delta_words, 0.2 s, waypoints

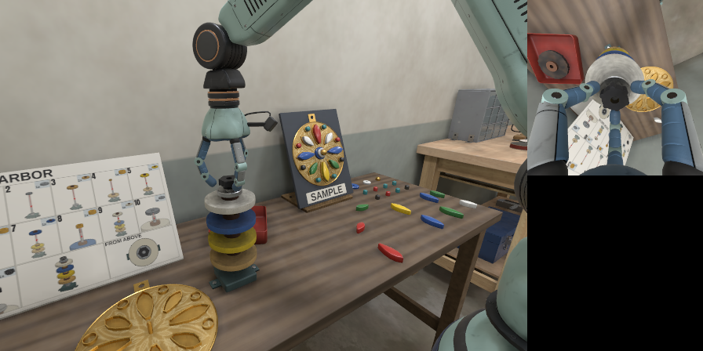R -76 187 516, 0 100 0, -46 0 -89, 52, tips 0 -33 146, 30 17 146, -29 17 147. Base. Camera 440, 0 33 94, 100 1 0

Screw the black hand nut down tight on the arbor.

R right 0 ccw 29 open 1t500500499i500500500m500500500 B500500500
